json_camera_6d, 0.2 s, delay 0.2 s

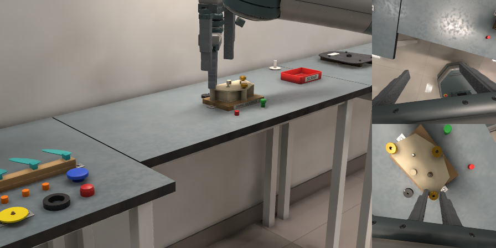R 85 -131 1638, 1 94 33, -13 33 -94, 30. L 77 -155 1234, 1 94 33, 44 -30 85, 128. Camera 491, -1 -94 -33
{"right": {"position": [0.085, -0.131, 1.638], "rotation": [0.991, 0.038, -0.128, -0.134, 0.327, -0.935], "gripper": 0.030}, "left": {"position": [0.077, -0.155, 1.234], "rotation": [-0.898, -0.134, 0.418, 0.439, -0.301, 0.846], "gripper": 0.128}}

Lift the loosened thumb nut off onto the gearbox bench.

{"right": {"position": [0.085, -0.131, 1.639], "rotation": [0.465, 0.292, -0.836, -0.885, 0.164, -0.436], "gripper": 0.030}, "left": {"position": [0.077, -0.155, 1.234], "rotation": [-0.898, -0.135, 0.418, 0.439, -0.300, 0.847], "gripper": 0.128}}
